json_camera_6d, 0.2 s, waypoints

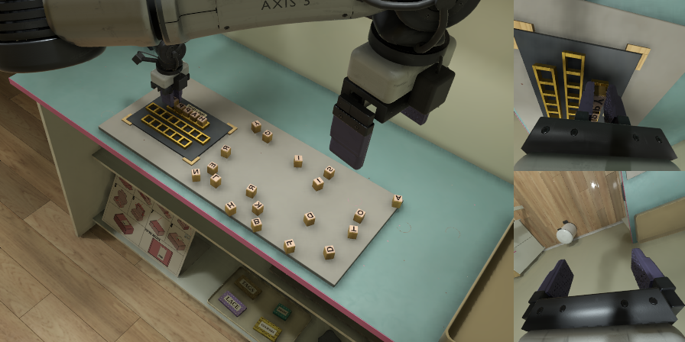R 128 -45 587, -6 67 74, 74 -46 48, 94. L -234 -201 1562, -6 67 74, 62 -55 56, 19. Base. Camera 1082, 6 -67 -74
{"right": {"position": [0.128, -0.045, 0.587], "rotation": [-0.667, -0.575, 0.474, 0.743, -0.462, 0.484], "gripper": 0.094}, "left": {"position": [-0.234, -0.201, 1.562], "rotation": [-0.784, -0.487, 0.385, 0.619, -0.555, 0.556], "gripper": 0.019}, "base": [0.000, 0.000, 0.000]}

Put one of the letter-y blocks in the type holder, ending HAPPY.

{"right": {"position": [0.128, -0.045, 0.587], "rotation": [-0.667, -0.575, 0.474, 0.743, -0.462, 0.484], "gripper": 0.094}, "left": {"position": [-0.234, -0.196, 1.568], "rotation": [-0.783, -0.488, 0.385, 0.619, -0.555, 0.555], "gripper": 0.000}, "base": [0.000, 0.000, 0.000]}
